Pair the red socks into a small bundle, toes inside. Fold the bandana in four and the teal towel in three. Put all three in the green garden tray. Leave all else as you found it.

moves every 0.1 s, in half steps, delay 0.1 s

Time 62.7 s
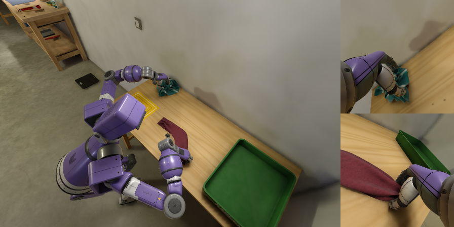C552 R527743348500600500600500494059t515511624i521583625m504588625r488584622e512699275 L494705478513599511423517438064t515493624i521413625m504413625r488413622e399687472

Rt500504500i500495500m500495500r500495500
Rt500504500i500495500m500495500r500495500
Ri500495500m500495500r500495500
Rt500504500i500495500m500495500r500495500
Rt500504500i500495500m500495500r500495500
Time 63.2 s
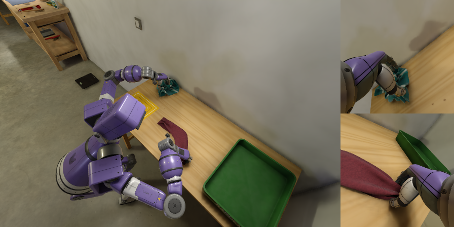C552 R527743349500600500600500494049t515515624i521578626m504581625r488576622e512699275 L494705478513599511423517438064t515493624i521413625m504413625r488413622e399687472

Ri500495500m500495500r500495500
Rt500504500i500494500m500495500r500495500
Rt500504500i500494500m500495500r500495500
Rt499504500i500494500m500495500r500495500
Rt499504500i500493500m500495500r500495500
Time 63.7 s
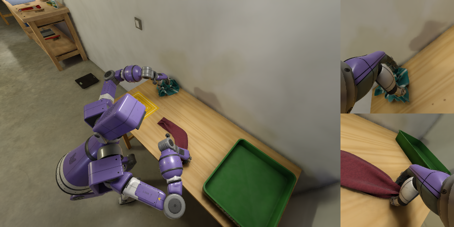C552 R528743349500600500600500494038t516520624i521573626m504573625r488569622e512699275 L494705478513599511423517438064t515493624i521413625m504413625r488413622e399687472

Rt500504500i500493499m500495500r500495500
Rt500505500i500493499m500495500r500495500
Rt500505500i500493499m500495500r500495500
Rt500505500m500495500r500495500
Rt500506500i500496500m500495500r500495500
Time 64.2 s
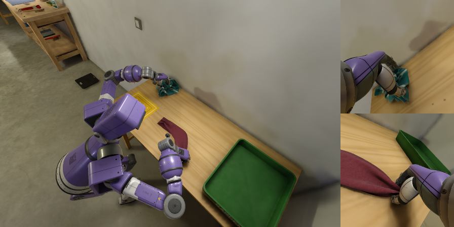C552 R527743349500600500600500494025t515524625i521564625m504565625r488561622e512699275 L494705478513599511423517438064t515493624i521413625m504413625r488413622e399687472

Rt500506499i500496500m500495500r500495500
Rt500507499m500495500r500495500
Rt500507499i500496500m500495500r500494500
Rt500506500i500496500m500495500r500494500
Rt500506500i500496500m500495500r500494500
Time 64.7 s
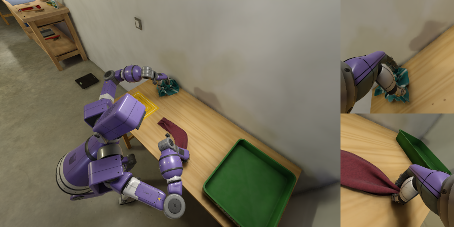C552 R527743349500600500600501494014t515529624i521559625m504558625r488553622e512699275 L494705478513599511423517438064t515493624i521413625m504413625r488413622e399687472

Rt500506500i500495500m500495500r500494499
Rt500508499i500495500m500495500
Rt500509499i500495500m500494500
Rt500509499i499494499m500494499
Rt500505499i499493499m500494499
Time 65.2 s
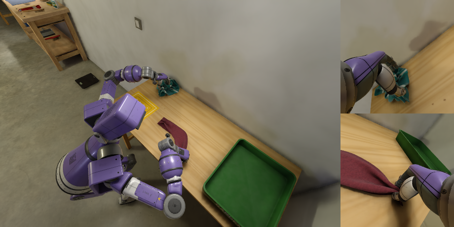C552 R527743349500600501600500494007t515531626i522555626m504552626r488547621e512699275 L494705478513599511423517438064t515493624i521413625m504413625r488413622e399686472

Ri499493498
R500494504496500500500t500509498i500496499m500497499
R501460525481498502500t501520494i499492496m501495497e523456557
R504426545469496500500t502530490i499487494m501492495e530410594
R504418558464492500500t503533487i498484493m501491495e523394608
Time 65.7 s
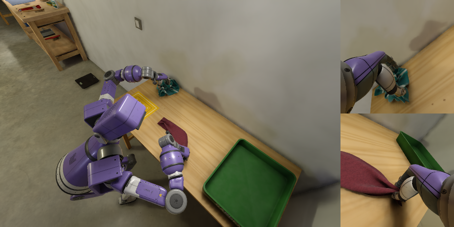C552 R528737351499600492600500495004t515532626i521553626m504551627r488547621e514696279 L494705478513599511423517438064t515493624i521413625m504413625r488413622e399687472

R501430559466488501500e508398603
R499446563469482500500e494406598
R500456565470478498500i503483493e487420592 L500500500
R499468567474476498500e486452585
R498476566475472496500e487474579
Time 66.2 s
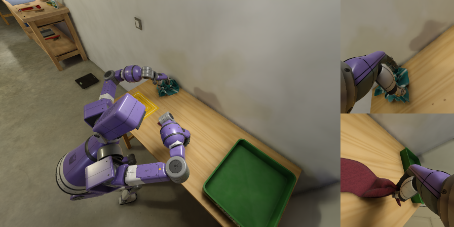C552 R528722367504593463600499509003t514534625i516553626m504551627r488547621e515670306 L494705479513599511423517438064t515493624i521413625m504413625r488413622e399686472

R492486563476470494500e485482573
R487500561476470494500e485492569
R481512555479470494500e483494563
R475520553480470494500e484500557
R471528548481470493500
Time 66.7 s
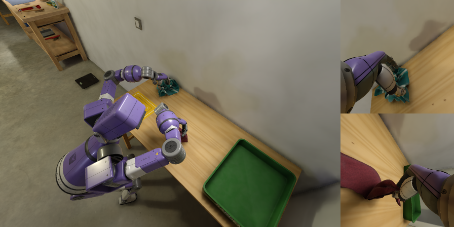C552 R525720382520582447594499535003t515535625i516554626m504551627r488547621e510666325 L494705479513599511423517438064t515493624i521413625m504413625r488413622e398686472

R469538547483474494500
R471544544486480493500
R475548541489486495500e487542556
R475554541491492495500e491564552 Le500498500
R478550534493498496500t502528489i503483493m500491495r500501501e492572546
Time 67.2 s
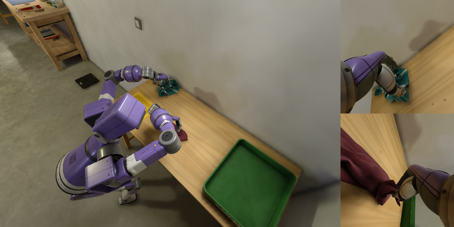C552 R518731393535573441585501552002t516535625i516554626m504552627r488547621e506671340 L494705478513599511423517438064t515493624i521413625m504413625r488413622e398686472

R488530519t501514494i504494497m500503499r499510502
R496510507t499493499i504512500m500513499r499521502
R500498500t499480500i503521500m501522499r499528500
Rt498477500i502519499m501520499r501520500
Rt499482500i501517499m500515499r501509498
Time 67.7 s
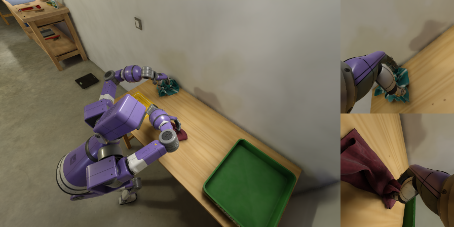C552 R516736397537571440585501552027t515526625i520569626m504567626r487570623e505681346 L494705478513599511423517438064t515493624i521413625m504413625r488413622e399687472

Rt500494499i501507499m500508499r501506499
Rt500499500i500503500m500503500
hold
Ri500499500
hold
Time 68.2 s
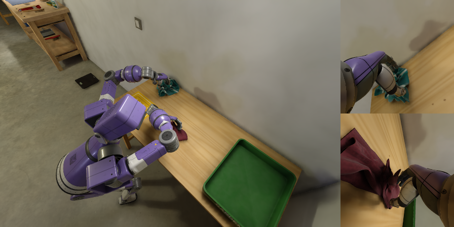C552 R516736397537571440585501552049t515515624i521579625m504578625r488579622e505681346 L494705478513599511423517438064t515493624i521413625m504413625r488413622e399687472

hold
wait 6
R495466513511506505500e502498496
R492434525521510511500t500499500i500502500m500502500r500502500
R495428518526506515500
R503442504524498515500e516468461
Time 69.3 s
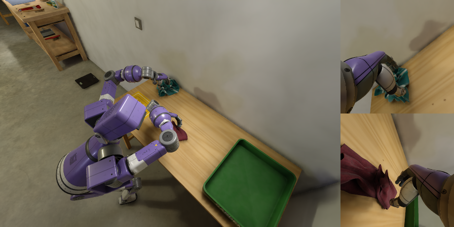C552 R514728400530578446587500549049t515514624i521579625m504579625r488580622e505680345 L494705479513599511423517438064t515493624i521413625m504413625r488413622e399687472

R510462485522488514500e524474440
R515472474520478513500e531486422
R518480464520472513500e537500402
R521484459520468513500e532504395
R522486457519468512500
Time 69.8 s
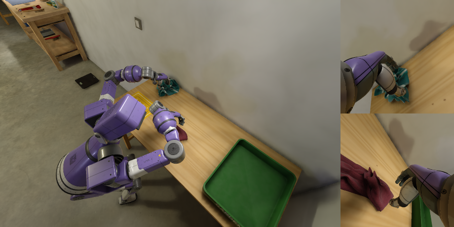C552 R518719396527591467578500563051t515514624i521580625m504580625r488581622e512675328 L494705479513599511423517438064t515493624i521413625m504413625r488413622e399687472

R524488458519468512500
R524488458519468512500
R524488458519468512500
R521490464517468511500
R518494469516466513500
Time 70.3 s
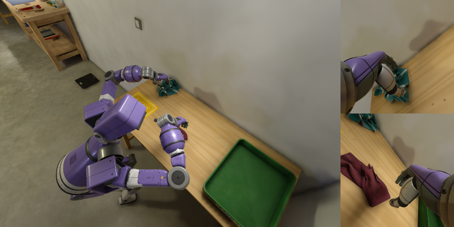C552 R524716386523597490556495583051t515514624i521580625m504580625r488581622e517680300 L494705478513599511423517438064t515493624i521413625m504413625r488413622e399687472

R517498475514466512500
R515500480511464510500
R511502488508464511500
R506506492506464510500
R507506495507462508500
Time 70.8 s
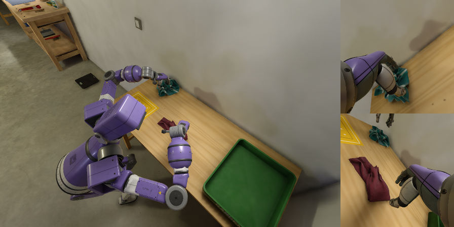C552 R527716381513599507528490595051t515514624i521580625m504580625r488581622e515688283 L494705478513599511423517438064t515493624i521413625m504413625r488413622e399687472

R507506495507462508500e497518489
R508506493506462510500e497516492
R505506494506462510500
R505508494507462508500
R506508496505464507500
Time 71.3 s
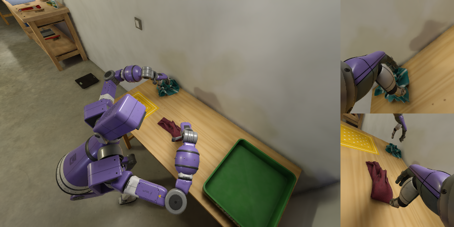C552 R528717380501599515495485599051t515514624i521580625m504580625r488581622e514693280 L494705478513599511423517438064t515493624i521413625m504413625r488413622e399687472

R505504498503476504500
hold
R498500499
hold
R499506502
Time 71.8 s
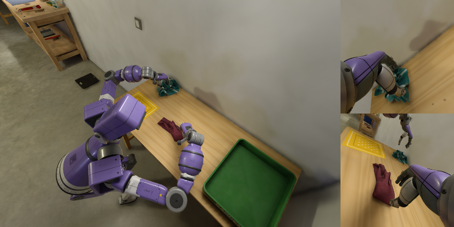C552 R528718379497598517482483597051t515514624i521580625m504580625r488581622e515696282 L494705478513599511423517438064t515493624i521413625m504413625r488413622e399687472

R499534511
R498566521500498500500
R499576524
R499568520e501526512
R498556513e499520506
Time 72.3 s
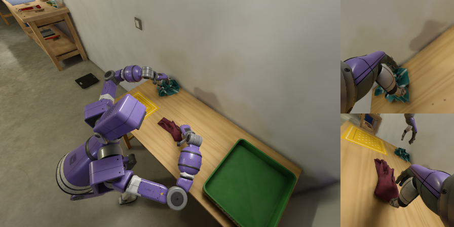C552 R528731383497599517481483597051t515514624i521580625m504580625r488581622e515702284 L494705479513599511423517438064t515493624i521413625m504413625r488413622e399687472

R498546508e498518504
R498540504e497518501
R500534500e498516499
R501522498500498500500e498510499
hold
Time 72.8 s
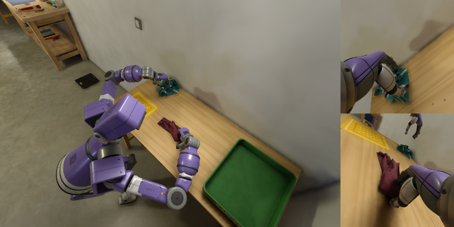C552 R528741385497598517481483597051t515514624i521580625m504580625r488581622e514707284 L494705478513599511423517438064t515493624i521413625m504413625r488413622e399687472

Rt500499500
hold
Rt500503500i500497500m500497500r500497500
Rt500505500i500495500m500495500r500495500
R501506498m500495500r500495500
Ri500495500m500495500r500495500
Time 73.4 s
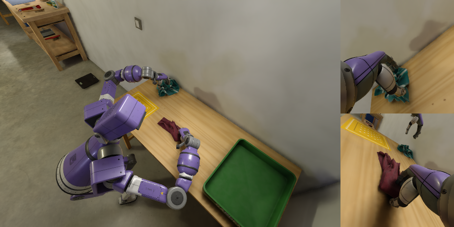C552 R528741385497599517480483597048t515515624i521578625m504578625r488578622e514706285 L494705478513599511423517438064t515493624i521413625m504413625r488413622e399687472

Rt499504500i500495500m500495500r500495500
R500506500m500495500r500495500
Rt499504500i500495500m500495500r500495500
R499508497t500504500i500495500m500495500r500495500
Rt500505500m500495500r500495500
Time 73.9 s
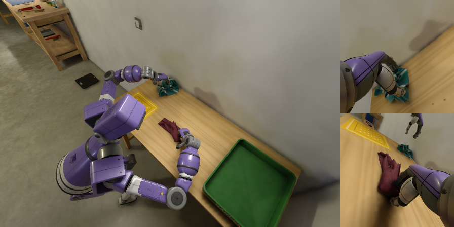C552 R528742384497599517480483597038t515518624i521572625m504571626r488571622e514707284 L494705478513599511423517438064t515493624i521413625m504413625r488413622e399687472

Ri500495500m500494500r500495500
R500508500t500505500i500495500m500494500r500495500
Rt500505500i500495500m500494500r500495500
R499508497t500505500i500495500m500494500r500494500
Rt500505500i500495500m500494500r500494500
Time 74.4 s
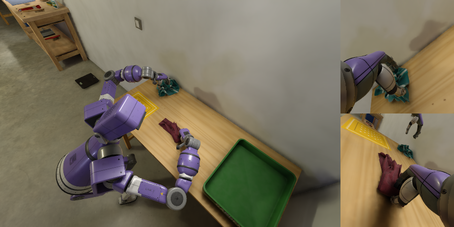C552 R528742384497599517480483596027t515522624i521565625m504564626r488563622e514707284 L494705478513599511423517438064t515493624i521413625m504413625r488413622e399687472

R501508498t500505500i500494500m500494499r500494500
R501510498t500506500i500494500m500493499r500494500
Rt500506500i500494500r500494500
Rt500506500i500493500m500494500r500494500
Rt500506500i500492500m500500499r500494499
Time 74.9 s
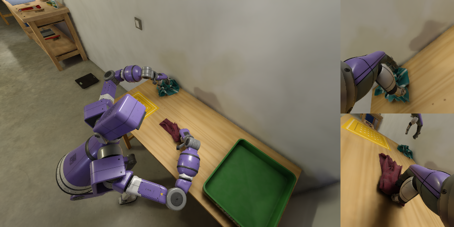C552 R528742384497598518480482596013t515529625i521558626m504557626r488554622e514707284 L494705479513599511423517438064t515493624i521413625m504413625r488413622e399687472

R500510496t500506500i500491499m500501500r500494499
Rt500507499i500495498
Rt500508499
Rt500505499i500495499r500499500
Rt501515496i499489496m500497499r500499500
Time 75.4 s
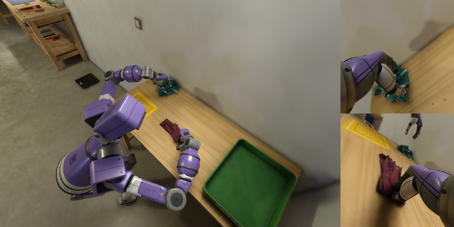C552 R528742384497598518480482596007t515532625i521553626m504556625r487548622e514707283 L494705478513599511423517438064t515493624i521413625m504413625r488413622e399687472

Rt502525491i498483493m500494497
Rt503530488i498479491m500492497
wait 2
Ri500479491
R500508500
R487480511494496499500t504529488
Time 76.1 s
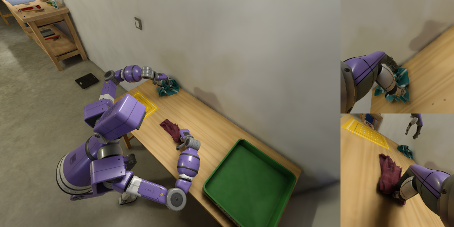C552 R528742384497598518480482596003t514535625i520553626m504554625r487549622e514707283 L494705478513599511423517438064t515493624i521413625m504413625r488413622e399687472

R470446527489488499500
R458424542487482498500
R453422548484480496500
R449434555483480494500e515440584
R447448563483480494500e508444590
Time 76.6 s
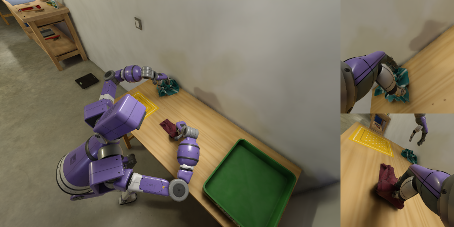C552 R521729391497600508469491595003t515535625i523552626m504554625r487549623e517699294 L494705478513599511423517438064t515493624i521413625m504413625r488413622e399687472

R442470569481478493500e501454599
R441492571480476492500e493466606
R441514571482476491500e486480601
R446528567485478490500
R451540560488480492500
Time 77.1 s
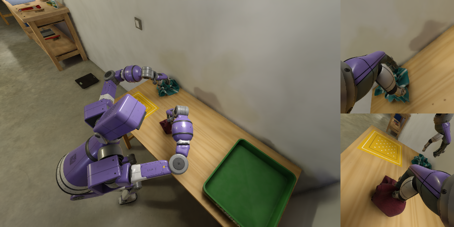C552 R506723407504600492451509587003t515535625i522551626m504554625r487549623e516688320 L494705479513599511423517438064t515493624i521413625m504413625r488413622e399687472

R457548552490484493500
R461554545491486495500m501494497
R466550539494488495500
R477536527497492496500t502522491i497488495m500499498r500503500
Rt500503497i499508501m500510501r500513500
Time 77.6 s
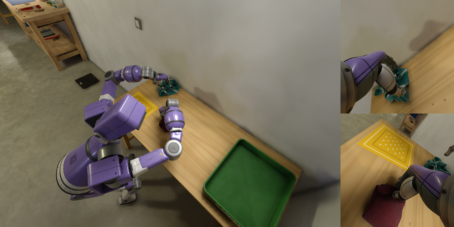C552 R494736421513598483439521576003t516534625i522551626m504554624r487549623e509692340 L494705479513599511423517438064t515493624i521413625m504413625r488413622e399687472

Rt499487499i500519501m500517501r499523500
Rt500482500i500521500r500523499
Rt500480500i500519498m500514500r501515499
R500500500t500491500i499510498m500507500r501507499
Ri500503499
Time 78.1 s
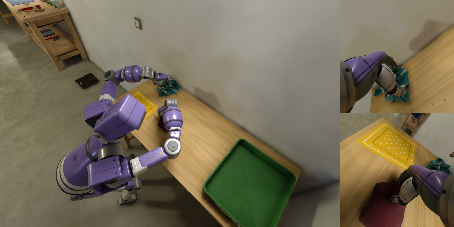C552 R494737422513598484439521576036t515520624i521572626m504571625r487573622e509692340 L494705478513599511423517438064t515493624i521413625m504413625r488413622e399687472

Rt500501500
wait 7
R500498500
R500472500502500501500
R500440500504500505500t500498500i500502500m500502500r500502500e501468494
R510430494510502507500t500492500i500508500m500508500r500508500
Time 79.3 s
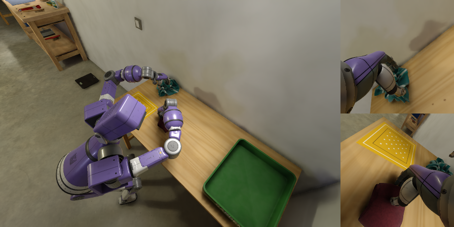C552 R494735422513598484439520576042t515518624i521575625m504575625r487576621e509691340 L494705479513599511423517438064t515493624i521413625m504413625r488413622e399687472

R523442487513504509500t500487500i500513500m500513500r500513500
R534464477518506514500t500488500i500512500m500512500r500512500
R547476470523510516500i500507500
R554488465527510518500
R556492461528510519500
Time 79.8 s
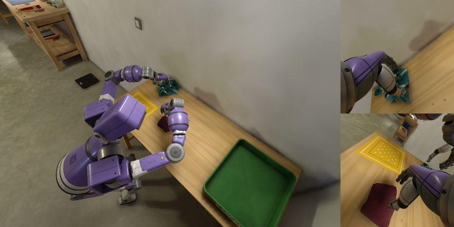C552 R500722418502600498441503581068t515505624i521589625m504589625r487589622e514690330 L494705479513599511423517438064t515493624i521413625m504413625r488413622e399687472

R558492462530510520500
R555492463528510519500e509542435
R538496474520506515500e504526457
R514500489
hold
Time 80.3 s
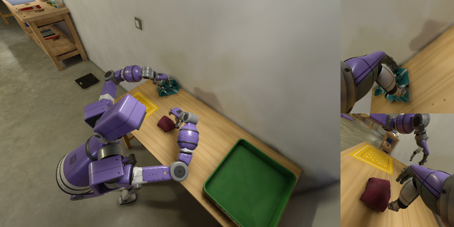C552 R513719410487597522450474583070t515504624i521589625m504589625r487590622e517701313 L494705478513599511423517438064t515493624i521413625m504413625r488413622e399687472

hold
hold
R483526494500510500500
R466552487500516500500
R463562484500516500500
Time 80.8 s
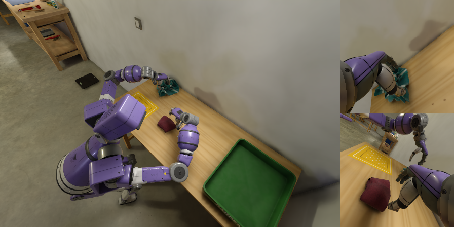C552 R512721410487597523452474584070t515504624i521589625m504589625r487590622e517702312 L494705479513599511423517438064t515493624i521413625m504413625r488413622e399687472

R472554488500512500500
R486548493
R495546497500502500500
R500544500e496516494
R500540500
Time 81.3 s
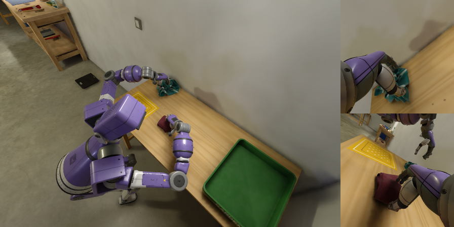C552 R506735407489597524460474588070t515504624i521589625m504589625r487590622e516710304 L494705478513599511423517438064t515493624i521413625m504413625r488413622e399687472

R500526500
R500510500
hold
Rt500500501
hold
hold
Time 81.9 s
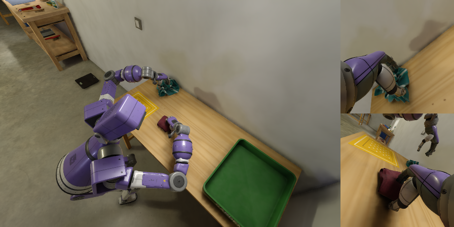C552 R506740407489597523460474588069t515505624i521589625m504589625r487590622e516711303 L494705478513599511423517438064t515493624i521413625m504413625r488413622e399687472

hold
Rt500499500
Rt500501500i500497500m500497500r500497500
R500508500t500503500i500495500m500495500r500495500
R501508498t500504500r500495500
Ri500495500m500495500r500495500
Rt500504500i500495500m500495500r500495500
R500508500t500504500i500495500m500495500r500495500
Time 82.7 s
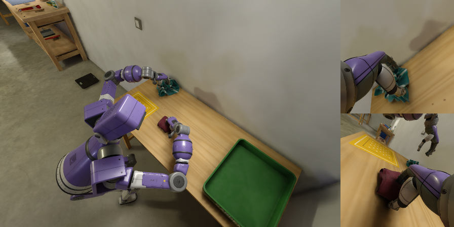C552 R507740407490597523460475588062t515506624i521584625m504584625r487584622e516711303 L494705478513599511423517438064t515493624i521413625m504413625r488413622e399687472

Rt500505500i500495500m500495500r500495500
R500510500i500495500m500495500r500495500
Rt500505500i500495500m500495500r500495500
R500510500t500505500i500495500m500495500r500495500
Rt500505500i500495500m500495500r500495500
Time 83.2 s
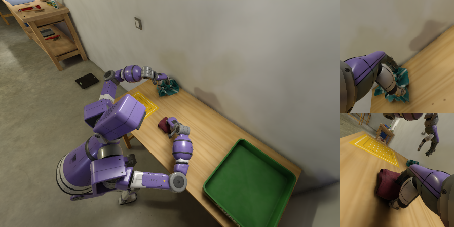C552 R507740406490597523460475588052t515510624i521578625m504577625r487576622e516711303 L494705478513599511423517438064t515493624i521413625m504413625r488413622e399687472

R501510498t500506500i500495500m500495500r500495500
Ri500495500m500495500r500495500
Rt500506500i500494500m500494500r500495500
R500510500i500494500m500494500r500495500
Rt500506501i500494500m500494500r500495500
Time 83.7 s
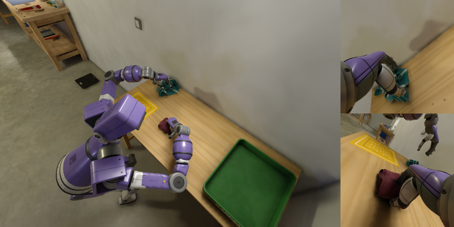C552 R507741406490597523460474588041t515515624i521572626m504570626r487568622e516711303 L494705478513599511423517438064t515493624i521413625m504413625r488413622e399687472

R500510500t500505500i500493499m500494499r500495500
Rt500505500i500493499m500494499r500495500
R500512500t500506500i500493500m500494500r500495500
Rt500506500m500494500r500495500
R501512498i500494500m500494500r500495500
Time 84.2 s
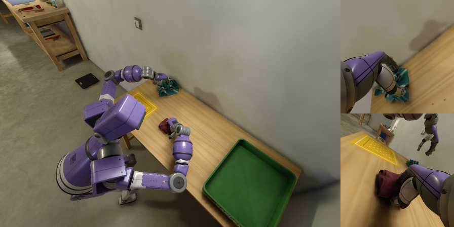C552 R507741406489597524460474588030t515519625i521567626m504564626r487561622e516712302 L494705478513599511423517438064t515493624i521413625m504413625r488413622e399687472

Rt500507500i500491499m500492499r500495500
Rt500507500i500496499m500492499r500495500
Rt500503499i500495498m500496498
Rt501514497i499490497m500494497r500497500
Rt501523494i499484496m500491496r500498500
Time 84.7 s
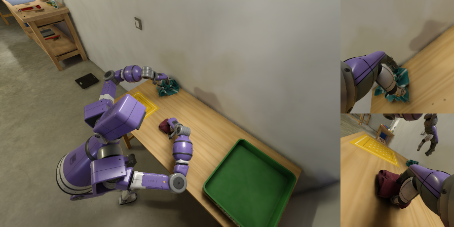C552 R507741406489596524460474588025t515521625i521564626m504560627r487554622e516712302 L494705478513599511423517438064t515493624i521413625m504413625r488413622e399687472

Rt502530491i499481494m501489495r500498500
hold
Ri499483494
Rm500489496r500498499
Rt503523493i499483494m500488496r500497499
Rt503523492
R500502500497504501500t503524492i499482493m500487495r501496500
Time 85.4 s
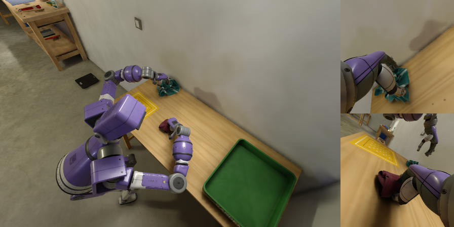C552 R507741406489596525460473587013t515530623i521559626m504559627r487553622e515712302 L494705478513599511423517438064t515493624i521413625m504413625r488413622e399687472

R496466507499514502500i499481493
R494430512502526501500
R496412512504534500500t503525492m502488495r500497499
R503420504504536500500t503526491m502488495r500497499e507444481
R512436490504536500500i499483493e505450473
